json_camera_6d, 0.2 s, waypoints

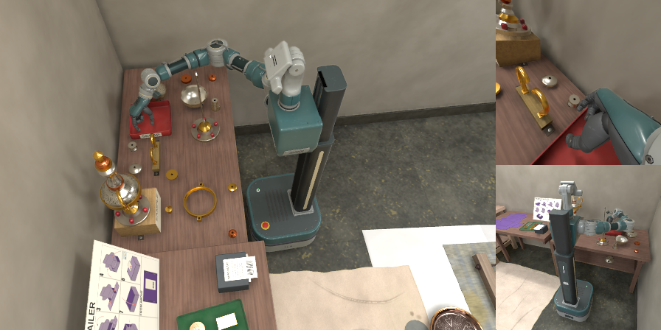R -469 -180 1694, 16 71 69, -84 46 -28, 33, tips 15 14 124, 15 80 126, 7 44 74, -10 40 66, -22 39 60. Base. Camera 2165, 0 -52 -86
{"arm": {"position": [-0.469, -0.180, 1.694], "rotation": [0.517, 0.538, -0.666, -0.841, 0.462, -0.280], "gripper": 0.033, "thumb": [0.015, 0.014, 0.124], "index": [0.015, 0.080, 0.126], "middle": [0.007, 0.044, 0.074], "ring": [-0.010, 0.040, 0.066], "little": [-0.022, 0.039, 0.060]}, "base": [0.000, 0.000, 0.000]}

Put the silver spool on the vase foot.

{"arm": {"position": [-0.512, -0.156, 1.690], "rotation": [0.445, 0.490, -0.750, -0.877, 0.408, -0.254], "gripper": 0.033, "thumb": [0.015, 0.014, 0.124], "index": [0.015, 0.080, 0.126], "middle": [0.007, 0.044, 0.074], "ring": [-0.010, 0.040, 0.066], "little": [-0.021, 0.039, 0.060]}, "base": [0.000, 0.000, 0.000]}
